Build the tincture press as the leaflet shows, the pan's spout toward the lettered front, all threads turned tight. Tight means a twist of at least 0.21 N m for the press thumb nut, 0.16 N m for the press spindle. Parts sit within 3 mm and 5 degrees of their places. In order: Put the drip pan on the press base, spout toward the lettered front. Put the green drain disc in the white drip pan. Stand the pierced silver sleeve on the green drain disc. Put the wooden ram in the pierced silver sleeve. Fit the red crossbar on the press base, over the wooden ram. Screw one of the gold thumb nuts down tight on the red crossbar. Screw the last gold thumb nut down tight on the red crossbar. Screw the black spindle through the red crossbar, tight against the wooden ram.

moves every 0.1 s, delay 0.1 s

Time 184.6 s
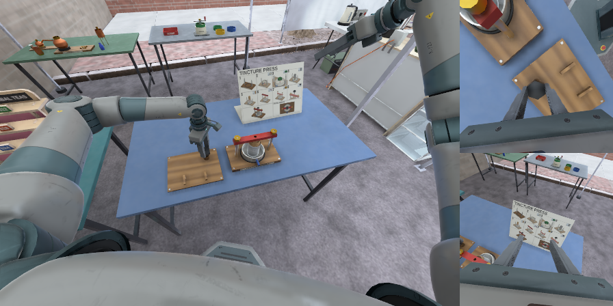C553 R592562416464571561586500551071e631562306 L471653364500600500472500404044e393571334

L500470499
L501459499500499500500
L503448499500497500500
L505441499500495500500
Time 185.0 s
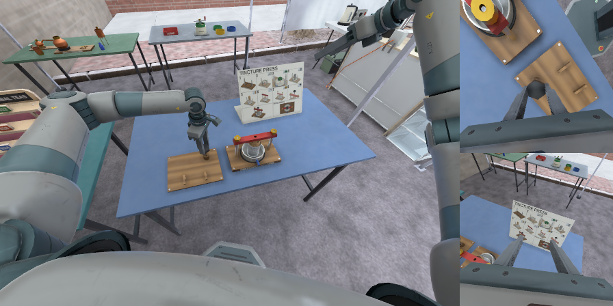C553 R592562416464571561586500551071e631562306 L471642364500600500473500404044e392565334

L511438499500490500500
L518439500500484500500
L528443502500475500500e527470515
L536449503500466500500e536472518
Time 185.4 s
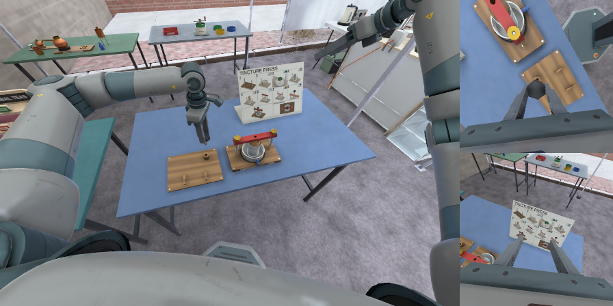C553 R592562416464571561586500551071e631562306 L476621365500600500487500401044e396555338

L546459504500458500500e545476519
L552470504500452500500e551484519
L556481505500449500500e556489518
L556490505500447500500e556492515
